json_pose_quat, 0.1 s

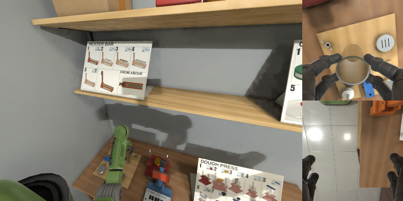R 219 -581 234, 0 0 -100, 100 3 0, 126, tips 18 -74 147, 18 74 147, -18 74 147, -18 -74 147. L 499 355 133, 0 0 -100, -97 25 0, 38, tips 19 27 146, 18 -27 146, -18 -27 146, -18 27 146. Base. Camera 119 29 874, 82 28 -49, 32 -95 0
{"right": {"position": [0.219, -0.581, 0.234], "rotation": [0.001, -0.696, -0.718, 0.001], "gripper": 0.126, "thumb": [0.018, -0.074, 0.147], "index": [0.018, 0.074, 0.147], "middle": [-0.018, 0.074, 0.147], "ring": [-0.018, -0.074, 0.147]}, "left": {"position": [0.499, 0.355, 0.133], "rotation": [0.003, -0.611, 0.792, 0.001], "gripper": 0.038, "thumb": [0.019, 0.027, 0.146], "index": [0.018, -0.027, 0.146], "middle": [-0.018, -0.027, 0.146], "ring": [-0.018, 0.027, 0.146]}, "base": [0.000, 0.000, 0.000]}

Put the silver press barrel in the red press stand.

{"right": {"position": [0.219, -0.582, 0.233], "rotation": [0.001, -0.696, -0.718, 0.000]}, "left": {"position": [0.517, 0.329, 0.158], "rotation": [0.003, -0.597, 0.802, 0.001], "gripper": 0.023, "thumb": [0.019, 0.011, 0.141], "index": [0.018, -0.004, 0.139], "middle": [-0.018, -0.005, 0.139], "ring": [-0.018, 0.005, 0.139]}}
